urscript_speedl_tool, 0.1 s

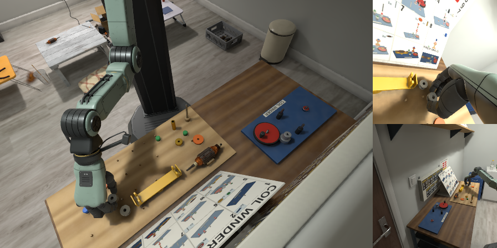R -261 627 143, 0 100 0, -4 0 -100, 21, tips 20 34 148, 31 75 150, 8 74 150, -13 48 74. Base. Camera 673, -4 84 54, 100 5 0

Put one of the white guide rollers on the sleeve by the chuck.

speedl(in_tool([0.130, -0.052, -0.124, -0.01, 0.00, -0.13]), a=5)
rq_move(240)
set_thumb([-0.004, 0.012, -0.002])
set_index([0.000, 0.000, 0.000])
set_middle([0.000, 0.000, 0.000])
set_ring([0.000, 0.005, -0.011])
set_base([0.000, 0.000, 0.00])
